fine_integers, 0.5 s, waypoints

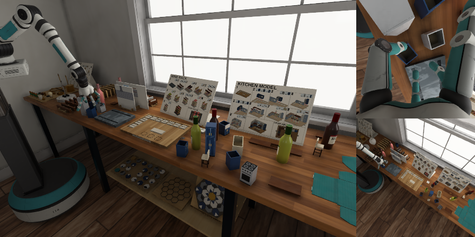R 479 -286 118, 14 27 -95, 69 -72 -10, 70, tips 0 -43 147, 111 -36 131, 25 35 147, -25 35 147, -111 -36 131. Base. Camera 269 -1776 614, 49 75 -45, 82 -57 -6
47856,-28628,11820,-27173,-10679,-3473,7029,0,-4282,14680,11110,-3614,13083,2536,3513,14662,-2535,3511,14662,-11108,-3616,13084,0,0,0

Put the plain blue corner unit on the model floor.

46344,-29060,6680,-26845,-10519,-4397,6689,0,-3983,14680,11305,-3666,12887,2436,3313,14662,-2435,3311,14662,-11304,-3669,12888,-2,-1,1
